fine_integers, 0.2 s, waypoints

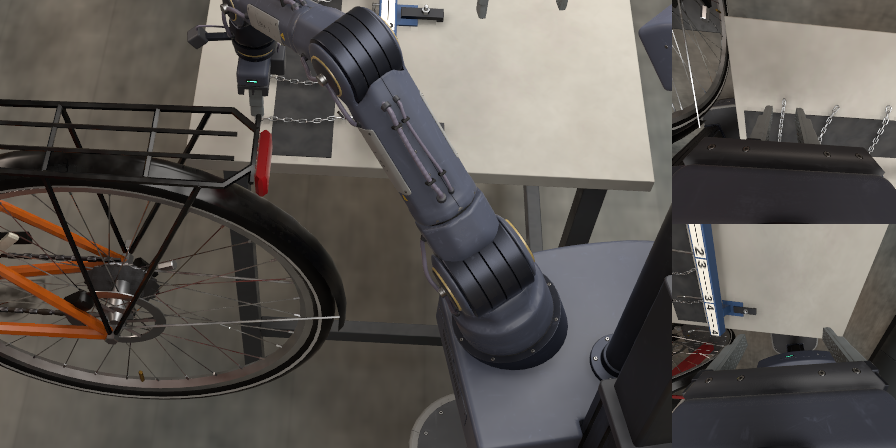R 440 67 254, 0 0 -100, 0 -100 0, 110. L 488 457 52, 0 0 -100, 98 -22 0, 32. Camera -696 539 1418, 56 -10 -82, -16 -99 1
43990,6652,25393,31401,-5,-34,11000,48827,45744,5170,24481,19666,79,3184

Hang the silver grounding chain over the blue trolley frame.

43994,6669,25386,31411,-5,-19,11000,48786,45747,3159,24705,19384,43,3184
